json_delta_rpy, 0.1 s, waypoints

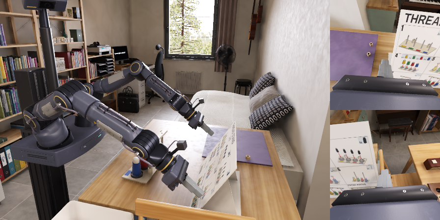R 796 -389 1000, 77 0 -64, 1 -100 0, 0. L 792 85 999, 77 1 -64, 1 -100 0, 0. Base. Camera 858 -1003 1465, -26 92 -31, 96 27 0

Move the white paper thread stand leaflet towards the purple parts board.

{"right": {"position": {"x": 5.2, "y": 3.5, "z": -4.0}, "rotation": {"roll": 0.2, "pitch": 0.4, "yaw": -0.1}}, "left": {"position": {"x": 4.9, "y": -2.8, "z": -4.0}, "rotation": {"roll": 0.1, "pitch": 0.5, "yaw": -0.3}}, "base": {"forward": 0.0, "left": -1.0, "turn_left": 0.0}}
